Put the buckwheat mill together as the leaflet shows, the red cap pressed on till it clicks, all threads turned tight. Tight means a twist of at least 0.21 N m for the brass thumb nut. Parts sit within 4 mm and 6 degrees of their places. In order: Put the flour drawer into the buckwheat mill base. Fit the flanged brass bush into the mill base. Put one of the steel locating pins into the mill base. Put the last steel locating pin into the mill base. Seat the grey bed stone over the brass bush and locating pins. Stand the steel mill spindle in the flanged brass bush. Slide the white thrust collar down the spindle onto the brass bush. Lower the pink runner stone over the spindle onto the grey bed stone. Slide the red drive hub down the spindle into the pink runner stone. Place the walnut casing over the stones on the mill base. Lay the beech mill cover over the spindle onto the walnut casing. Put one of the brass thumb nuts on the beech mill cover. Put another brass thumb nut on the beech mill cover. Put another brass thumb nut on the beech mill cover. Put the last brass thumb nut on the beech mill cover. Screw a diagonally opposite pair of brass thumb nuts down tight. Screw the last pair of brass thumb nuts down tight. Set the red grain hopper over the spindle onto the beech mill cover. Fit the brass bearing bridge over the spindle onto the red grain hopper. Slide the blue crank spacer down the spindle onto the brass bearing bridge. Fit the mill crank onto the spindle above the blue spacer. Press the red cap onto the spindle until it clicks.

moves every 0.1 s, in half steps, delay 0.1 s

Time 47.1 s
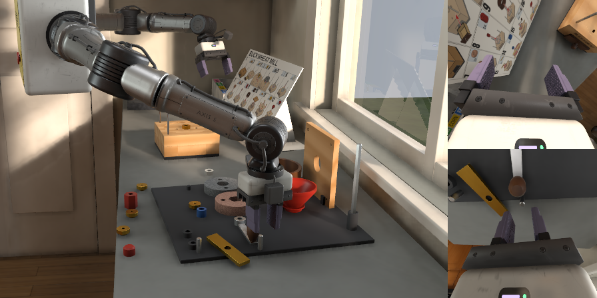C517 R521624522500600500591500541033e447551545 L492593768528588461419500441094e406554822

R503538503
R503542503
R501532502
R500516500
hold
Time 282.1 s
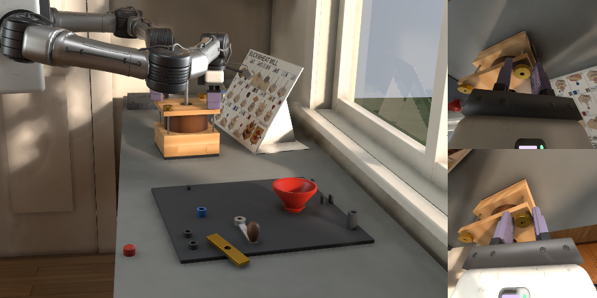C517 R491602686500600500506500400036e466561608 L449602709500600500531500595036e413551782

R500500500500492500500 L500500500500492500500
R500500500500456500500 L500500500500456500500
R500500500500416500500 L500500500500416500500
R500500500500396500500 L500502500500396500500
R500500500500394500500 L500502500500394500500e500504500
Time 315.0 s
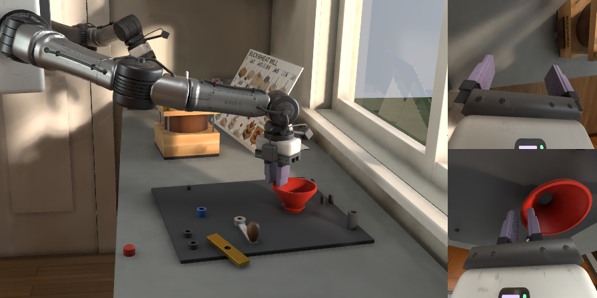C517 R532624585500600500581500441010e452564574 L439593756549587495491499400094e365571819

hold
hold
R500500500
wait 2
R500482500
R498462505
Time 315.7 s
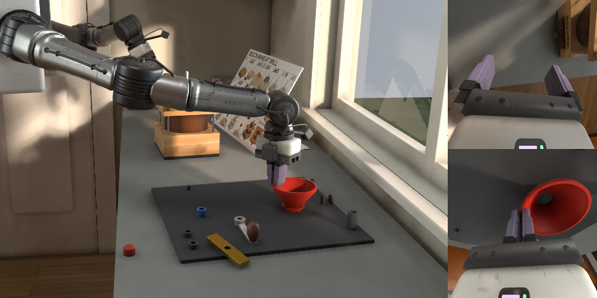C517 R532623585500600500581500441006e452563574 L439593756549587495491499400094e365571819

R486450524500502500500
R473448547
R461448565500502500500
R454448579
R450450585500502500500e490476483
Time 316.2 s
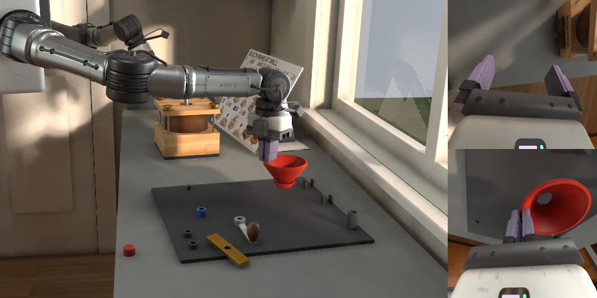C517 R526611595500600500580499440006e449559569 L439593756549587495491499400094e365571819

R450450585501504502500
R450452585
R449454588501502502500
R449454588500502500500
R449452588500502500500
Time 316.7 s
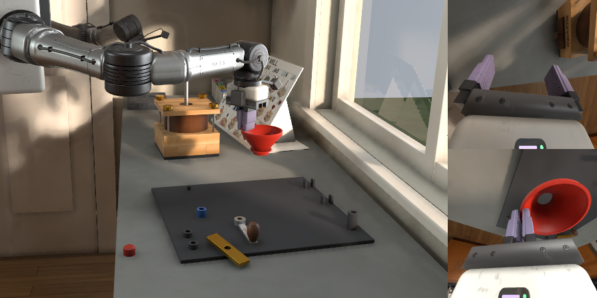C517 R511597620500600499578500438006e449554568 L439593756549587495491499400094e365571819

R449452588500502500500
R449452588500502500500
R449454588501504502500e523484533
R449454588e526482539 Le502494499
R451454587500502500500e528480544
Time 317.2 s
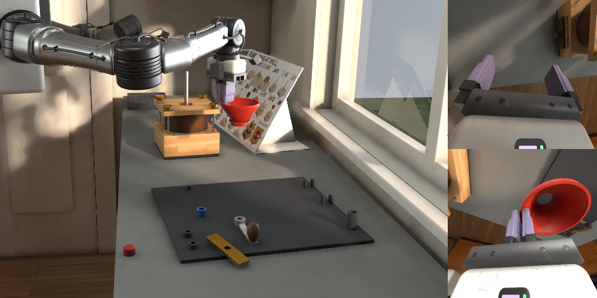C517 R498585643500600499577500436006e454551575 L439593756549587495491499400094e365570819

R449452588e528484549 Le500496500
R448454586500502500500e529484555
R449452588502504499500
R451456587e526466563 L500504500
R450452585500502500500e524454568
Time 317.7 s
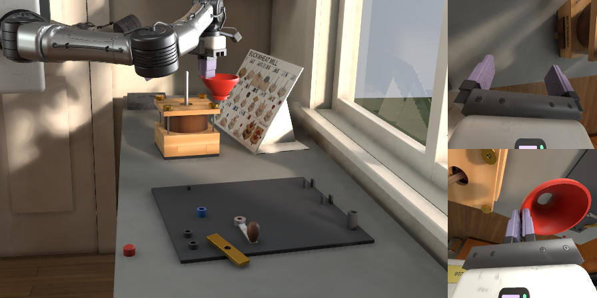C517 R486574664500600500575500434006e460547586 L439593756549587495491499400094e365570819

R450452585500502500500e521452572
R450454585500502500500e516446572
R449456588500502500500e513446573
R450460585500504500500e510458577
R451466583e507470580
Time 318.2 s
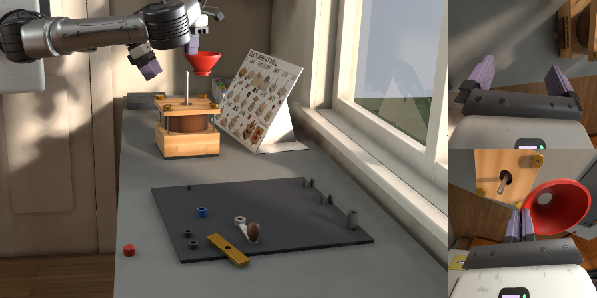C517 R471561689500600499574499432006e466532609 L439593756549587495491499400094e365570819

R452474580e504476577
R460490568500502500500
R469504553
R480516533
R490520517
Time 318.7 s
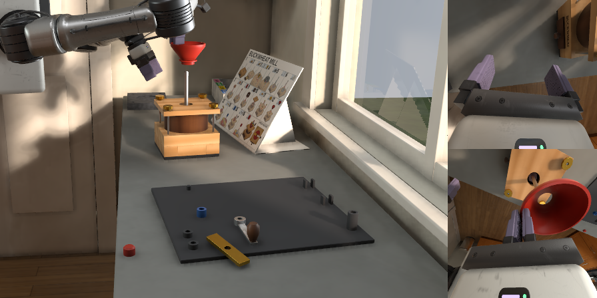C517 R462559705500600499573499431006e466529625 L439593756549587495491499400094e365570819

R498514505
hold
hold
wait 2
R500500500
R499508498
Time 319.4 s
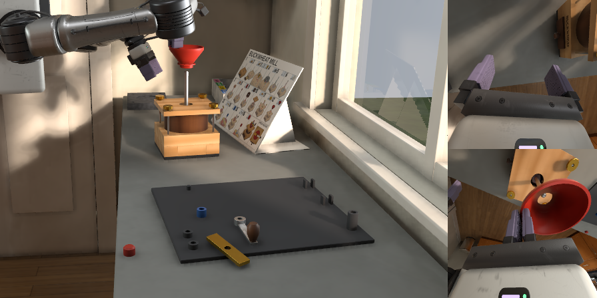C517 R461561706500600500573500431006e467531626 L439593756549587495491499400094e365570819

R498522496502500499500
R498540496
R499556498
R500566500
R500570500
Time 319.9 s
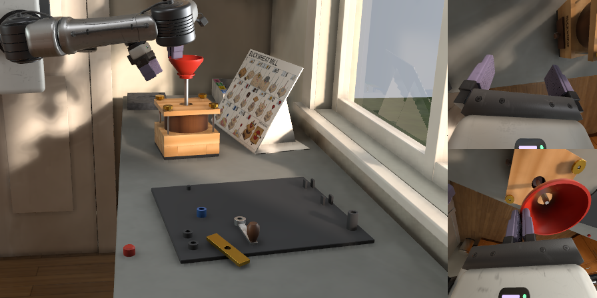C517 R461571705500600500573500431006e467535624 L439593756549587495491499400094e365570819

R500564500
R500554500e502524495
R502542499e501518497
R502530499e500510500
R500520500e500508500
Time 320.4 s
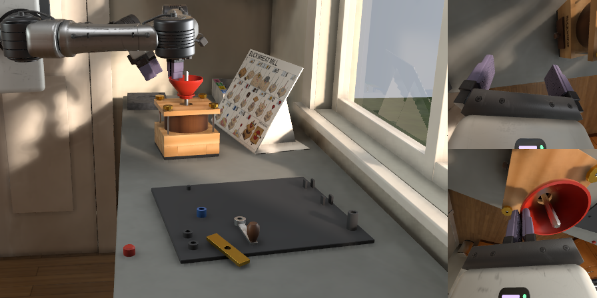C517 R461586705500600500573500431006e468544624 L439593756549587495491499400094e365570819

hold
hold
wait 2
R500502500
R500506500
R500510500
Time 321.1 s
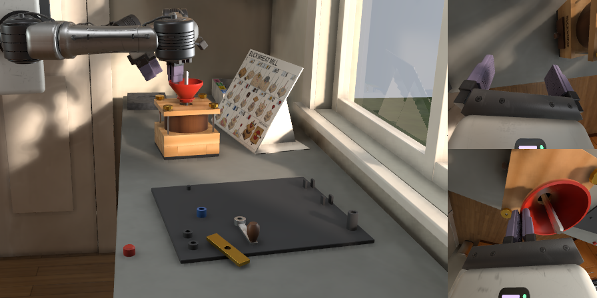C517 R461587705500600501573500431006e468544624 L439593756549587495491499400094e365570819

R500510500
R500508500
R502508499
R502512499
R500514500
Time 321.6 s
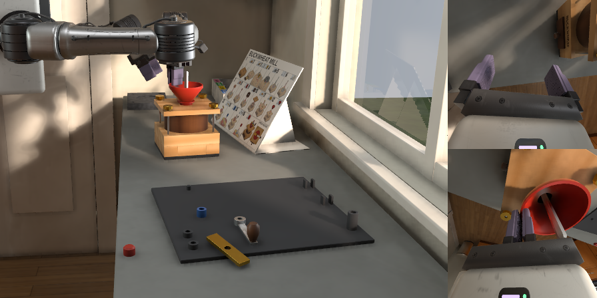C517 R461590705500600501573500431006e468546624 L439593756549587495491499400094e365570819

R500510500
hold
hold
R500502500500500500513
hold
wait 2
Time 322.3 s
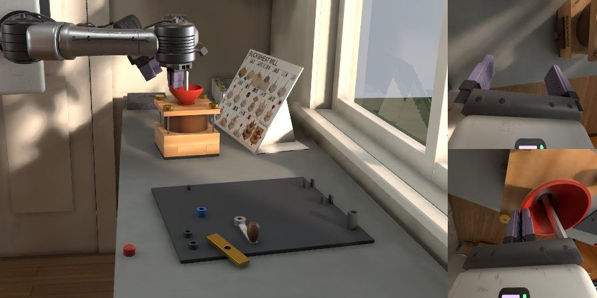C517 R461592705500600500573500431006e468547624 L440593756549587495491499400094e365570819

hold
hold
R500488500
R500466500
R500440500
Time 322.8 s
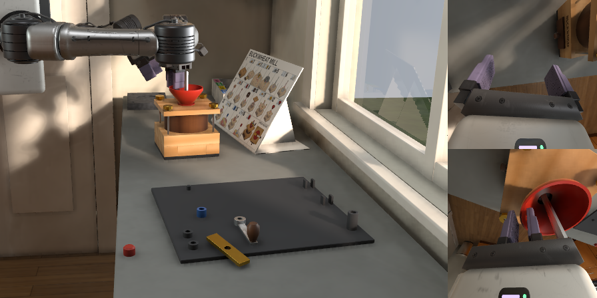C517 R461590705500600500573500431019e468546624 L439593756549587495491499400094e365570819

R502420499
R502406495500502500531
R503398488500504500500
R506400469500508500500e493444479
R512410449500514500500e491446454
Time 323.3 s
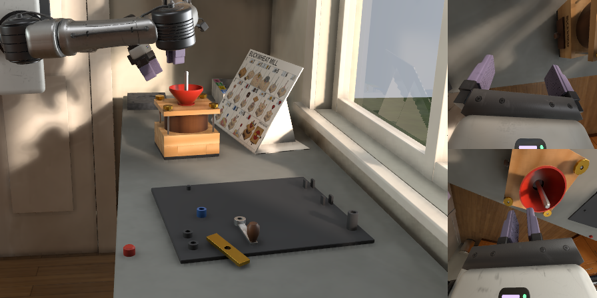C517 R462567703500600501571500430026e467533622 L439593756550587495491499400094e365570819

R518432427498520501500
R520462408498524501500
R523492398500528500500e479484398
R524514395500528500500e473488394
R524528395500528500500
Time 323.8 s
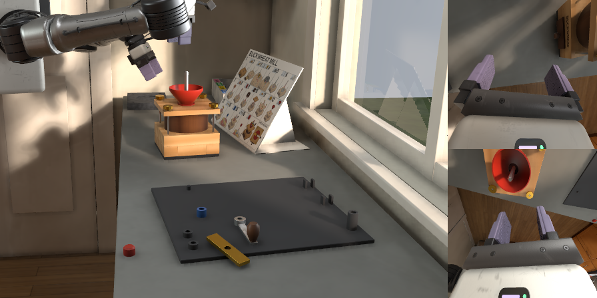C517 R467556681501600500555500416050e462527598 L439593756549587495491499400094e365570819

R521536399498528501500
R522540401498528501500
R522540401500526500500
R524540400500526500500
R524540400500528500500
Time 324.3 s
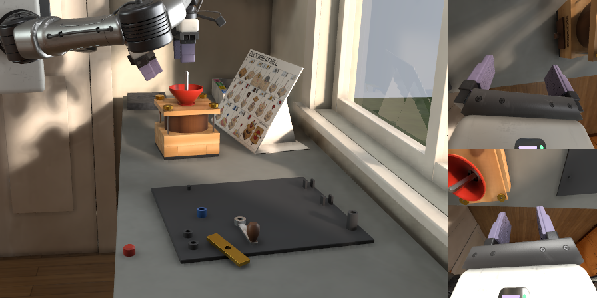C517 R472566654500600500533500405050e452535574 L439593756549587495491499400094e365570819

R524540402500528500500
R522540401498528501500e443520427
R522540401498526501500
R524538400500526500500
R524540400500528500500
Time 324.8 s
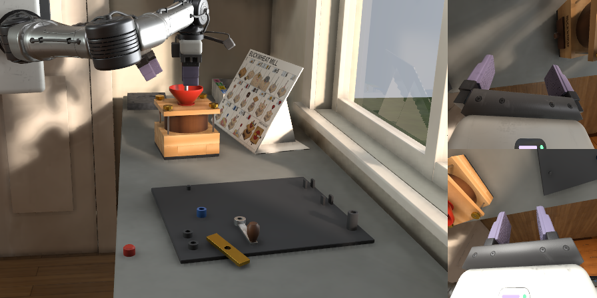C517 R478576628500600500508500400050e438542555 L439593756549587495491499400094e365570819

R522540401500528500500
R522538401500528500500
R523538398499528498500
R523540398497526499500
R522540401500526500500
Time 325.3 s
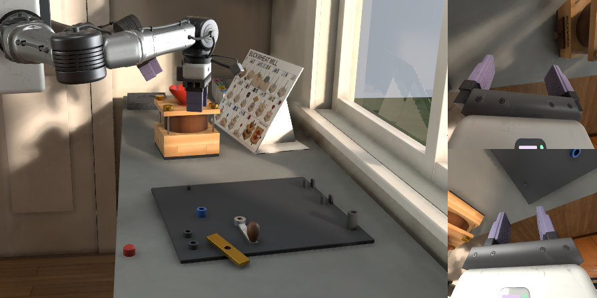C517 R484587601500600500482500402050e423546544 L439593756550587495491499400094e365570819

R523540403500528500500
R524538400499528498500
R524538400499526498500
R521540399500526500500
R522540401500528500500
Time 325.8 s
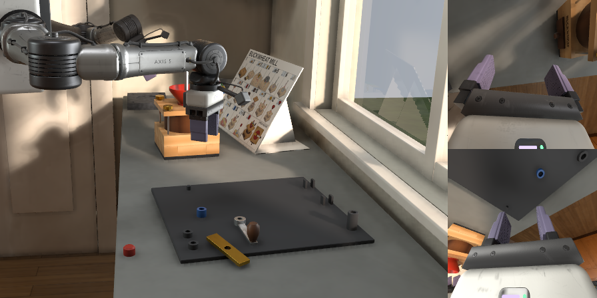C517 R490597574500600500459500409050e415547540 L439593756549587495491499400094e365570819

R524540400500528500500
R524540402498528501500
R523540403497526499500
R523542404499526498500
R523546404500526500500
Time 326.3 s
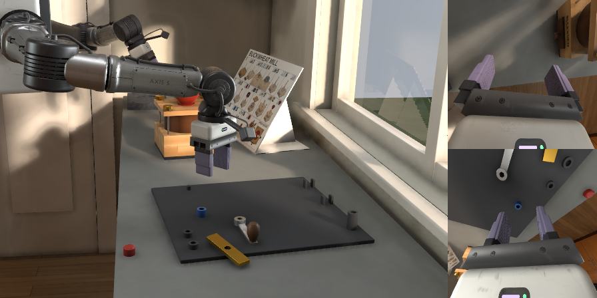C517 R496608548500600500437500422050e416549540 L440593756550587495491499400094e365570819

R523548409500526500500
R523550418499524498500
R518552431499520498500
R512552449499514498500e541514523
R510546467499508498500
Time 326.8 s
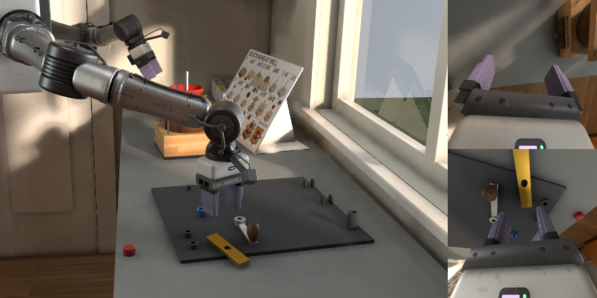C517 R501621526500600501422500437050e426553546 L439593756549587495491499400094e365570819

R509534485499504498500
R504524494
hold
hold
R501500502
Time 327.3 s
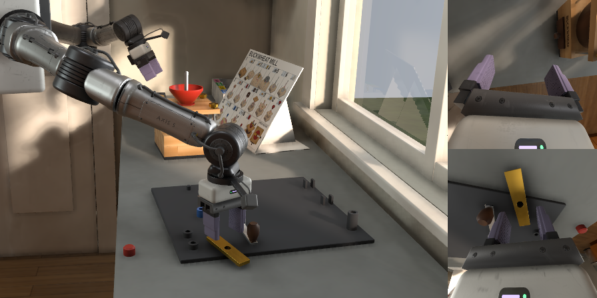C517 R502628522500600500421500439050e429555548 L439593756549587495491499400094e365570819

hold
R498500505503500501488
R495500509508500503500
R492502512511500504500
R491502515513500505500
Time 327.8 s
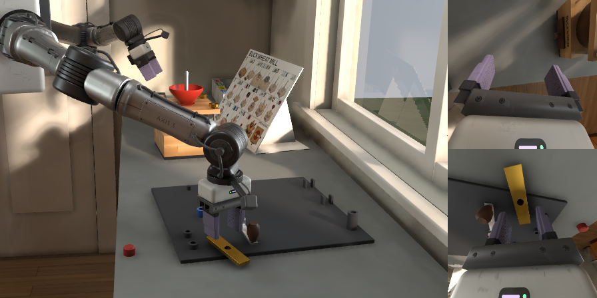C517 R501628524499600504421502439043e429555548 L439593756549587495491499400094e365570819

R491500515511500506500
R494500511509500505500
R496500506505500502500
hold
hold
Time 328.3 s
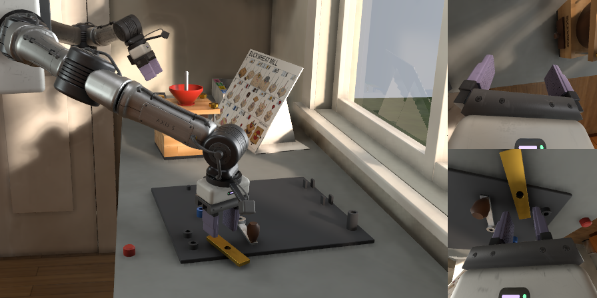C517 R499628526496599511420504439038e429555549 L440593756549587495491499400094e365570819

hold
R499520503
R500538504
R498542505
R497532503
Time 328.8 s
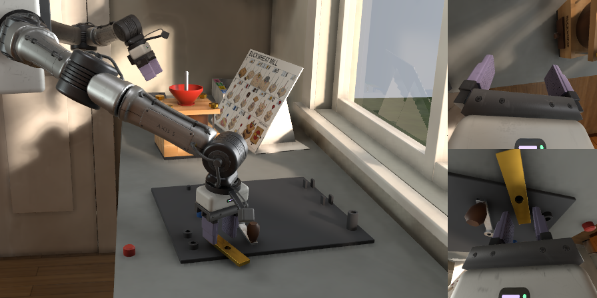C517 R499634527495599512420504440038e431558550 L439593756549587495491499400094e365570819

R498518501
hold
hold
R500498500502500499463
hold
R500500500500500500500
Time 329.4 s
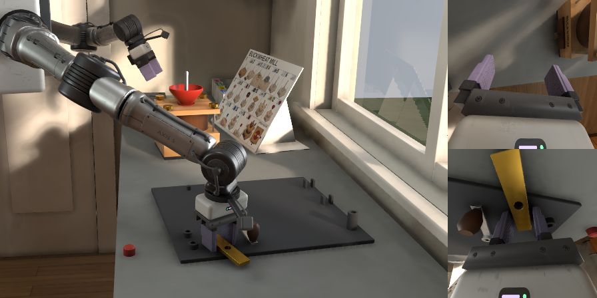C517 R499636527496599512420504440038e431559551 L440593756549587495491499400094e365570819

hold
hold
R500500500
hold
hold
R500480500
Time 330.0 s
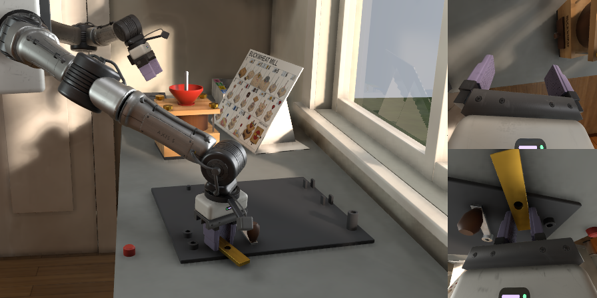C517 R499636527496599512420504440026e431559551 L439593756549587495491499400094e365570819

R501456502
R502430510500498500500
R500414524500494500500
R499412547499490498500
R497420567499488498500
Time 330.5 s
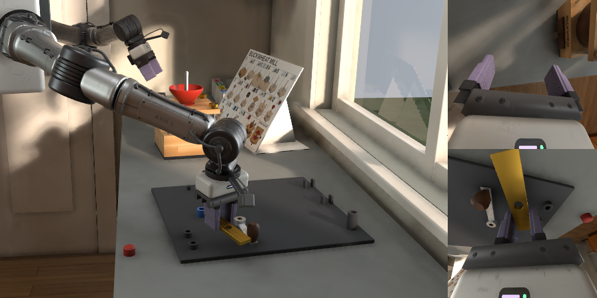C517 R499621531496599512422504437026e423552545 L440593756550587495491499400094e365570819

R497434582500484500500
R497446593498482501500
R495456598498480501500
R495462603500478500500
R495466603500480500500
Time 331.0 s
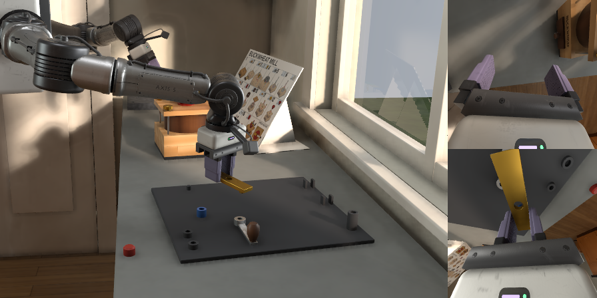C517 R498606554495599509433503426026e419549542 L439593756549587495491499400094e365570819

R493466604499480498500
R491464604499478498500
R491464603499478498500
R490466601500480500500e527490517 Le500500500
R488466602500480500500
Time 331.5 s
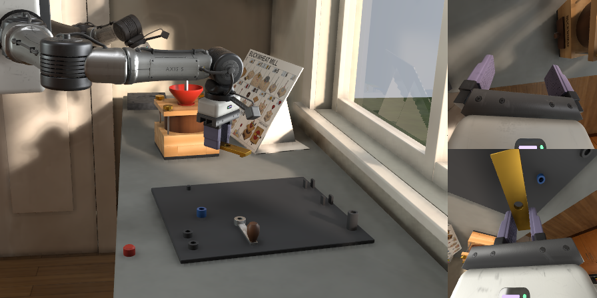C517 R495597580495600506448503415026e424547545 L439593756549587495491499400094e365570819

R486464602499478498500
R484466601497478499500
R483464599499480498500
R481464600499480498500
R478464599499480498500e543484538
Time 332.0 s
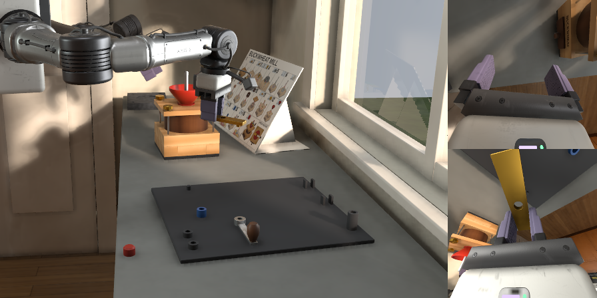C517 R491587607495600504465502406026e434545552 L439593756549587495491499400094e365570819

R478464599499480498500
R478464599499480498500
R476466598500480500500
R473464597499478498500
R473464597499478498500e546476559
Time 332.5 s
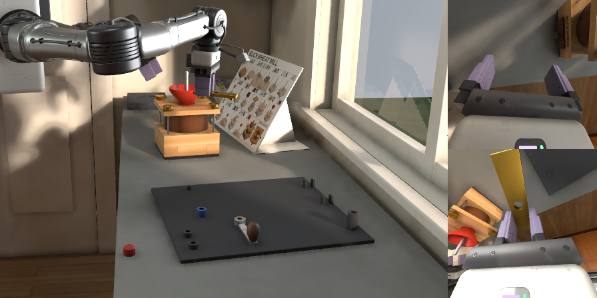C517 R485578633496600502483502401026e446541564 L439593756549587495491499400094e365570819

R470464596499480498500
R470464596499480498500
R468464595499480498500
R466464596501480497500
R465466594501480497500e532470578
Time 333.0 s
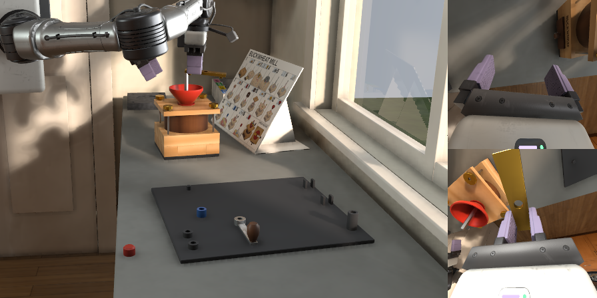C517 R477569659497600500502500400026e458535583 L439593756549587495491499400094e365570819

R465466594499480498500
R463470595499480498500
R461478596501480497500
R463500590501480497500
R469520579501482497500
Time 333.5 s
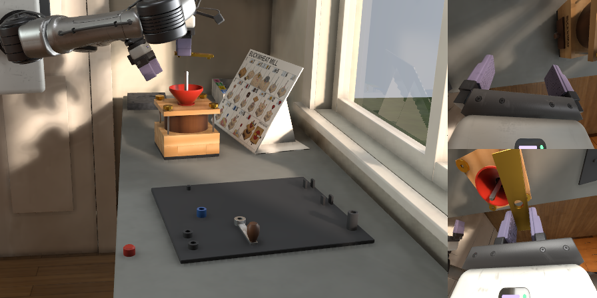C517 R467562684499600500521500402026e465530606 L440593756549587495491499400094e365570819

R478540554502488499500
R488548532502494499500e507516525
R495544513
R497530503
R500514500
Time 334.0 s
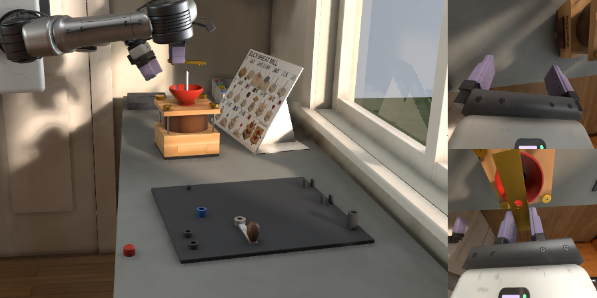C517 R463572695500600500528500404026e467534613 L439593756549587495491499400094e365570819

hold
hold
hold
R500504500501500497500
R499508498501498493500
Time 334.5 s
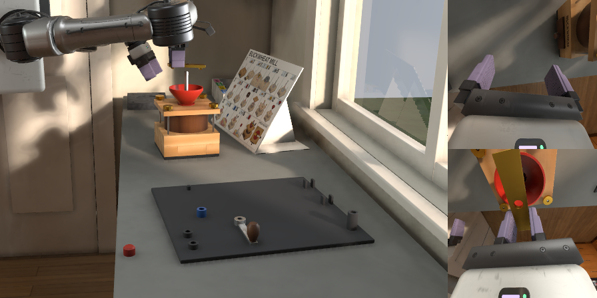C517 R463574695500600500528500404026e467534613 L439593756549587495491499400094e365570819

R497510499501498493500
R497508499502500495500
R500510500
R502510499
R500510500499500498500
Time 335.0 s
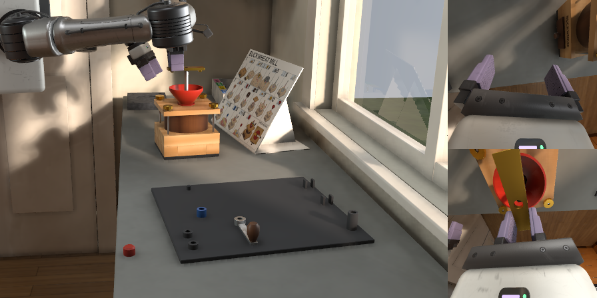C517 R463577695504600502529500404026e467535613 L439593756549587495491499400094e365570819

R500508500
R500508500
R500508500
R500506500
hold
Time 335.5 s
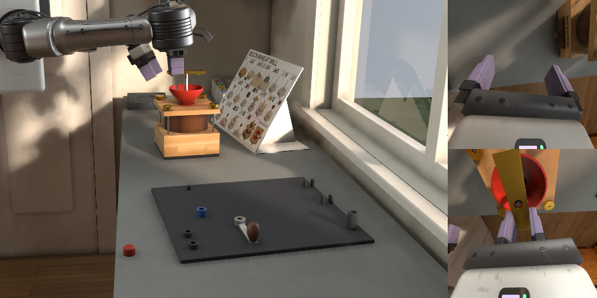C517 R463579695505600501529500404026e467537613 L439593756549587495491499400094e365570819

hold
hold
R503516501
R503534501
R500542500
R500536500
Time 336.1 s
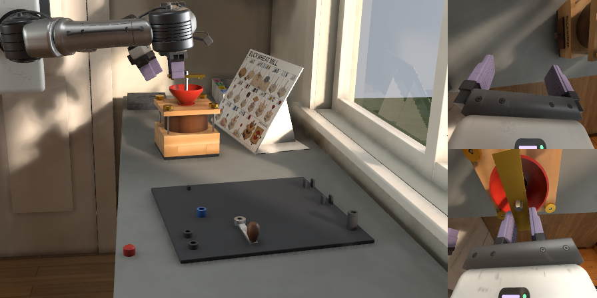C517 R463584695505600501529500404026e467540613 L439593756549587495491499400094e365570819

R500528500
R500520500
R500510500
hold
hold
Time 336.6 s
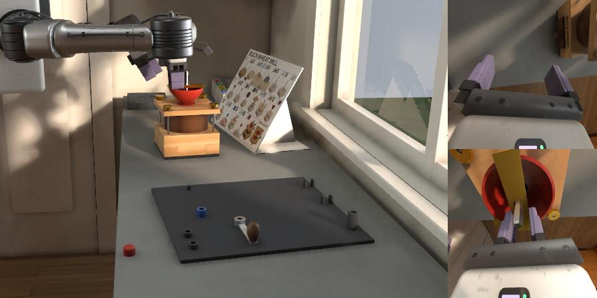C517 R463590695505600501529500404026e467542613 L440593756549587495491499400094e365570819

R500502500500500500512
hold
hold
hold
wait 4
R500490500
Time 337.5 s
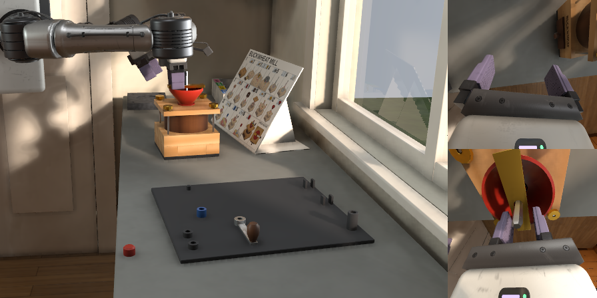C517 R463590695505600501529500404038e467543613 L440593756549587495491499400094e365570819

R500470500
R498448501
R497436499e496460502
R499434494500500500507e495458493
R502438484
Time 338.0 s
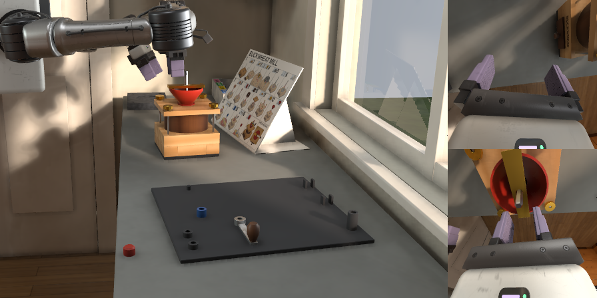C517 R463577694505600501529500404038e467535612 L440593756549587495491499400094e365570819

R506458460
R513486431500498500500
R519510409499496503500
R520524402
R520534402
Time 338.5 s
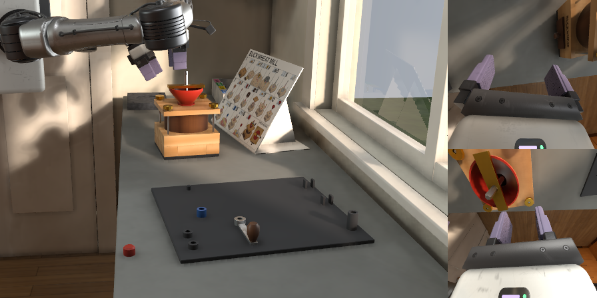C517 R466574676504600501531500405045e462536594 L439593756549587495491499400094e365570819

R519540404500498500500e463522407
R519542404498496501500
R521542403
R521544403499498503500
R519544404501498502500
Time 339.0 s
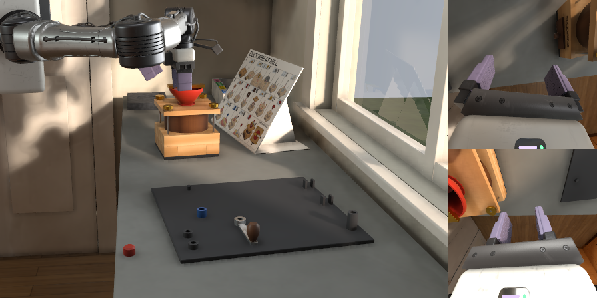C517 R471585651503600501533500406045e451543570 L440593756550587495491499400094e365570819

R519544404500496500500
R519544404
R522542405498498501500
R521542403498498501500
R519544404498498501500
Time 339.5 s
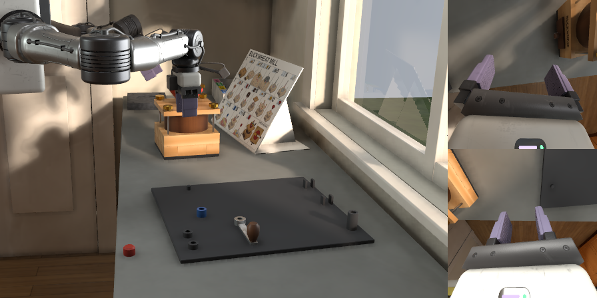C517 R476596625502600501535500406045e435548553 L439593756550587495491499400094e365570819

R519544404498498501500
R521542403500498500500
R521542403500498500500
R519542404498496501500
R520544406
